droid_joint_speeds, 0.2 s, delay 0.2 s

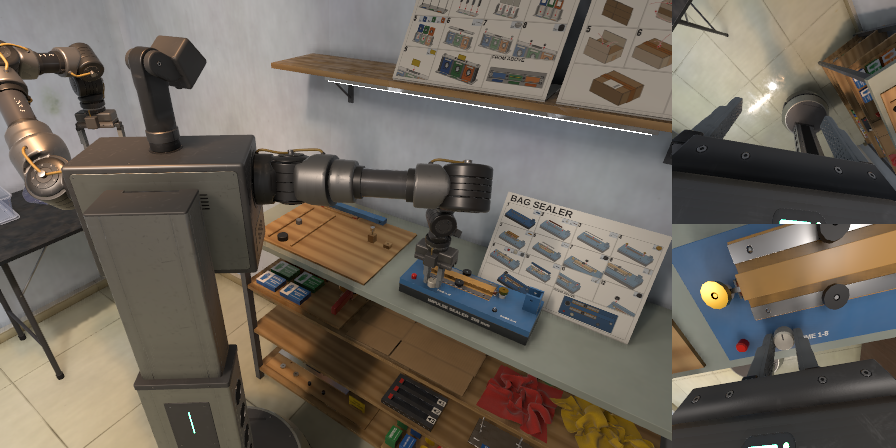R joints 75 112 -105 113 -61 -6 126, 157 -642 73, 0 -1 -100, -62 -78 0, 27. L joints 136 37 -135 93 -75 34 136, 533 383 358, 0 0 -100, 0 -100 0, 110. Torso joints 805. Base. Camera -819 -331 864, 86 -2 -52, -3 -100 -1

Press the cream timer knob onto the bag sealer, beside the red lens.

[0.00, -0.02, -0.05, -0.03, 0.06, 0.00, -0.02, 0.84, 0.00, 0.00, 0.00, 0.00, 0.00, 0.00, 0.01, 0.00, -0.001, 0.000, 0.000, 0.00]
